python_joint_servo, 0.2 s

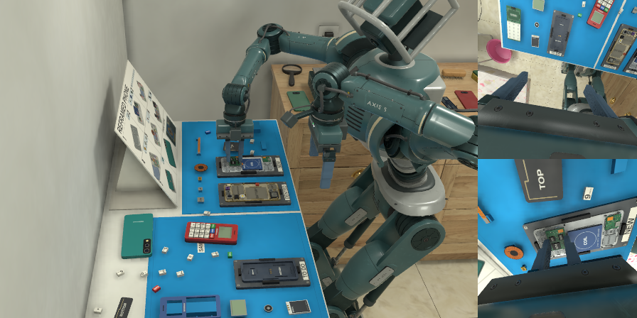R joints 85 44 -100 109 -95 71 -25, 422 -143 33, 0 14 -99, -100 0 0, 26. L joints 10 121 19 126 132 -94 40, 277 311 319, 0 0 -100, 0 -100 0, 110. Torso joints 355. Base. Camera 556 1292 1032, -8 -82 -57, -100 8 3
right.servo_j([1.476, 0.770, -1.744, 1.900, -1.654, 1.245, -0.434])
right.gripper.move(0.026)
left.servo_j([0.181, 2.107, 0.340, 2.198, 2.310, -1.642, 0.699])
left.gripper.move(0.110)
torso.move(0.355)
base.move(0.000, 0.000, 0.000)

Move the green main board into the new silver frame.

right.servo_j([1.473, 0.769, -1.745, 1.899, -1.657, 1.242, -0.434])
right.gripper.move(0.025)
